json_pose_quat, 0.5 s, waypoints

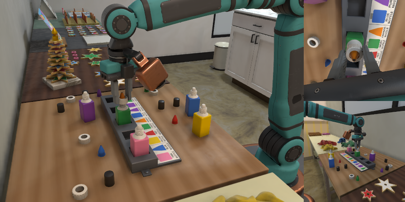R 715 110 114, -1 -1 -100, -86 -51 1, 32. Base. Camera 717 821 454, -11 -89 -44, -99 12 2
{"arm": {"position": [0.715, 0.110, 0.114], "rotation": [0.004, 0.869, -0.495, -0.002], "gripper": 0.032}, "base": [0.000, 0.000, 0.000]}

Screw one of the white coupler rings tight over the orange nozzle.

{"arm": {"position": [0.715, 0.110, 0.111], "rotation": [0.001, 0.439, -0.899, 0.001], "gripper": 0.022}}
